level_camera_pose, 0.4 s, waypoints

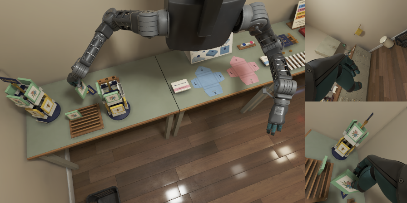R -506 1005 666, 6 99 14, -98 3 20, 9, tips 15 33 124, 24 57 125, 6 57 125, -11 42 56. L 593 891 311, 23 89 -40, 54 23 81, 24, tips 15 -27 125, 24 -66 126, 6 -66 125, -10 -40 66. Base. Camera 1311, -1 88 47, 100 1 0
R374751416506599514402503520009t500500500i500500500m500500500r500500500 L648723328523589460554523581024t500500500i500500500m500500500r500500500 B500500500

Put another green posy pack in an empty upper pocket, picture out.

R380733422499599515407505464000t501513496i499494498m500495498 L648723328524588460554522581024m500499499
